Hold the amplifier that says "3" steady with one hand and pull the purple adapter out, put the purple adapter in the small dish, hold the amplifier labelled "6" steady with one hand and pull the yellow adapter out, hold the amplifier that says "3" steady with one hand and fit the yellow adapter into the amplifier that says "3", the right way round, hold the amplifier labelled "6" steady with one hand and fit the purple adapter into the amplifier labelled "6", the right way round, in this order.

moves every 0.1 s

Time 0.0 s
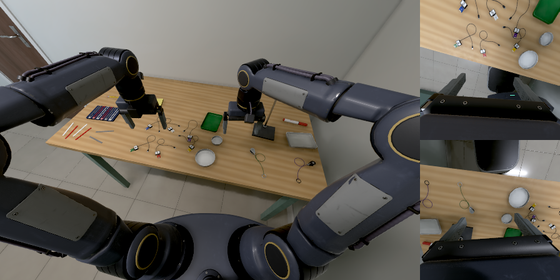C552 R530611347500600500400500502110e571536282 L443603347500600500600500498110e424535272

R500499499500500500460 L500499499500500500460
R497502501498502501460 L502502500501500500460
R493505504496506503460 L504506503503501500460
R487511510493510504500 L508513507504502500500
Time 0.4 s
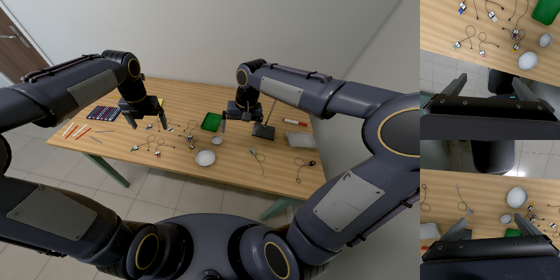C552 R528612349497600496400498508107e570537285 L444605348500600503600500497097e424535272

R479516515491513506500 L512520511505502499460
R474520518490514507460 L515525513506502499460
R472521519490515507460 L516526514507503499460
R472521519490515507460 L516525513507503499473
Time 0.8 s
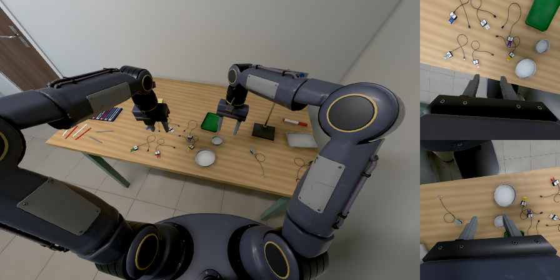C552 R516621357486597482405491530050e564544299 L451616354502599511600499493039e425535276

R472521520490515507460 L515525513507502499500
R473521519490514507460 L515525514507502499500
R473521519490515507472 L515526514507503499500
R473521520490515507500 L516526514507503499500
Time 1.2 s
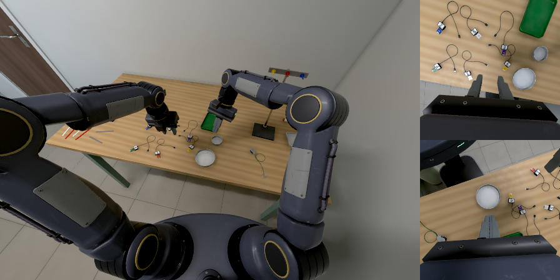C552 R506629364473592473413489549000e558554313 L456626360503598519599499490034e427537282

R473520519490515507500 L516525513507502500500
R472521519490515507500 L516525513507502500500
R472521519490515507500 L516525513506503499500
R473521519491514507500 L515525514506503499500
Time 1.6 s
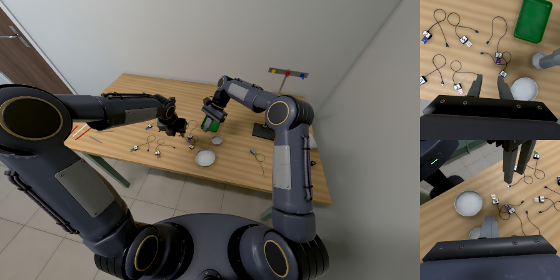C552 R493639374456583466429491570000e552568324 L464639367505596529599499486034e430539290

R473521520491515507500 L515526514507502499500
R472521520490515507500 L515526514507502499500
R473519518490515507500 L515524513507503499500
R477517515491514507500 L513521511506503499500
